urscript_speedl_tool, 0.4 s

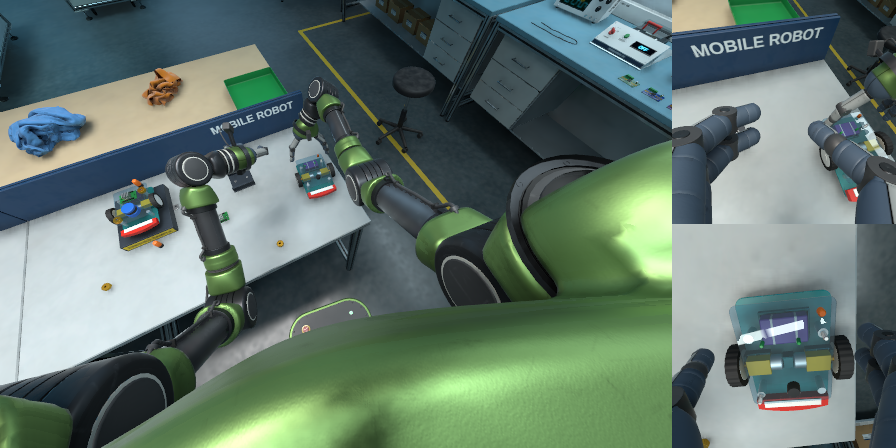R -105 675 626, 0 100 -4, 93 1 36, 122, tips 0 -70 146, 12 69 147, -12 69 147. L -263 523 502, -6 58 81, 100 0 8, 40, tips 0 29 145, 12 -28 147, -12 -28 146. Base. Camera 1633, 0 90 43, 100 0 0

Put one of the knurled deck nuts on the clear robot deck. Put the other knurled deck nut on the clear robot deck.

speedl(in_tool([-0.097, -0.071, -0.027, -0.01, 0.02, -0.08]), a=5) # right
rq_move(76) # right
set_thumb([0.000, 0.041, 0.001]) # right
set_index([0.000, -0.041, 0.001]) # right
set_middle([0.000, -0.041, 0.001]) # right
speedl(in_tool([-0.077, -0.124, -0.039, 0.14, -0.19, -0.27]), a=5) # left
rq_move(154) # left
set_thumb([0.000, 0.006, 0.000]) # left
set_index([0.000, -0.006, 0.000]) # left
set_middle([0.000, -0.006, 0.000]) # left
set_base([0.000, 0.000, 0.000])
